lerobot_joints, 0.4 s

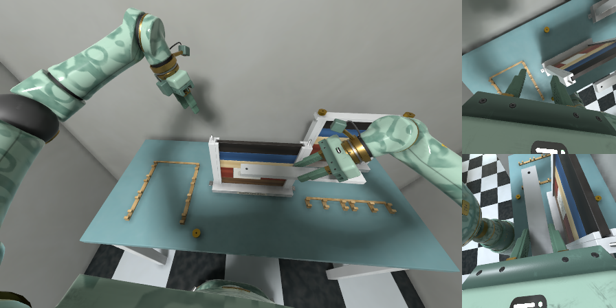R joints 53 56 -47 112 -101 86 -74, 428 -162 261, -3 71 -71, 100 4 -1, 37. L joints 92 38 -68 81 -130 112 -30, 584 199 351, 18 -24 -95, -59 -80 10, 50. Torso joints 349. Base. Camera 141 9 624, 67 8 -74, 12 -99 0
{"right_j1.pos": 53.3, "right_j2.pos": 56.0, "right_j3.pos": -46.5, "right_j4.pos": 112.0, "right_j5.pos": -100.9, "right_j6.pos": 86.0, "right_j7.pos": -73.8, "right_grip.pos": 34, "left_j1.pos": 92.2, "left_j2.pos": 37.6, "left_j3.pos": -67.8, "left_j4.pos": 81.1, "left_j5.pos": -129.5, "left_j6.pos": 112.0, "left_j7.pos": -29.7, "left_grip.pos": 46, "t1.pos": 348.9, "forward.pos": 0.0, "left.pos": 0.0, "turn_left.pos": 0.0}

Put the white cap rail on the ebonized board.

{"right_j1.pos": 67.6, "right_j2.pos": 42.1, "right_j3.pos": -50.6, "right_j4.pos": 102.6, "right_j5.pos": -105.8, "right_j6.pos": 92.5, "right_j7.pos": -67.5, "right_grip.pos": 25, "left_j1.pos": 95.7, "left_j2.pos": 40.6, "left_j3.pos": -70.7, "left_j4.pos": 76.0, "left_j5.pos": -137.4, "left_j6.pos": 117.1, "left_j7.pos": -26.0, "left_grip.pos": 46, "t1.pos": 350.0, "forward.pos": 0.0, "left.pos": 0.0, "turn_left.pos": 0.0}
